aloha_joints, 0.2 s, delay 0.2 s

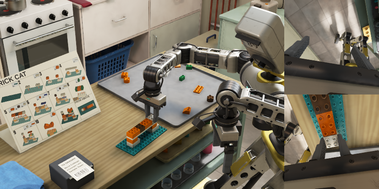R joints 86 34 -81 95 -93 97 14, 464 -137 71, 0 -1 -100, 72 -70 0, 30. L joints 5 121 18 106 127 -101 23, 317 377 283, 0 0 -100, 0 -100 0, 110. Torso joints 310. Base. Camera 631 1316 1081, -7 -85 -52, -100 9 0
[0.087, 2.111, 0.318, 1.849, 2.215, -1.767, 0.410, 1.00, 1.494, 0.602, -1.419, 1.662, -1.625, 1.690, 0.250, 0.27, 0.310, 0.000, 0.000, 0.000]

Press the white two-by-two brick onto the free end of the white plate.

[0.069, 2.122, 0.326, 1.838, 2.220, -1.763, 0.405, 1.00, 1.451, 0.607, -1.442, 1.657, -1.658, 1.648, 0.240, 0.00, 0.309, 0.000, 0.000, 0.000]
